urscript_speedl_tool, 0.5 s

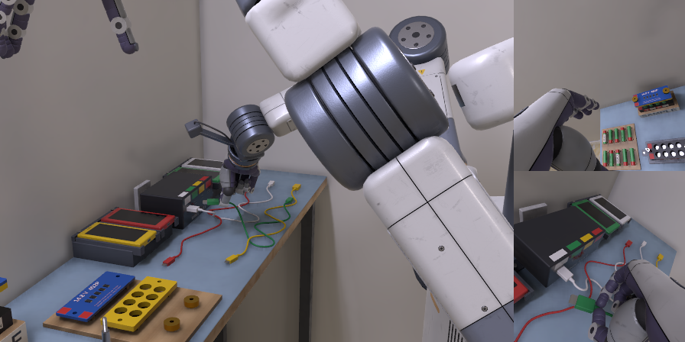R -69 472 1185, -24 97 1, 3 0 100, 0, tips 17 37 106, 19 53 107, 6 44 66, -10 42 59, -21 41 53. L -188 77 637, 0 100 0, 100 0 4, 96, tips 15 12 123, 21 -106 124, 4 -106 125, -13 -107 122, -28 -104 102. Base. Camera 1337, 0 32 95, 100 0 0

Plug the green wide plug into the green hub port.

speedl(in_tool([0.008, 0.110, 0.037, -0.15, 0.02, 0.66]), a=5) # right
rq_move(254) # right
set_thumb([0.000, 0.000, 0.000]) # right
set_index([0.000, 0.000, 0.000]) # right
set_middle([0.000, 0.000, 0.000]) # right
set_ring([0.000, 0.000, 0.000]) # right
set_little([0.000, 0.000, 0.000]) # right
speedl(in_tool([0.000, 0.000, 0.000, 0.00, 0.00, 0.00]), a=5) # left
rq_move(0) # left
set_thumb([0.000, 0.000, 0.000]) # left
set_index([0.000, 0.000, 0.000]) # left
set_middle([0.000, 0.000, 0.000]) # left
set_ring([0.000, 0.000, 0.000]) # left
set_little([0.000, 0.000, 0.000]) # left
set_base([0.000, 0.000, 0.000])
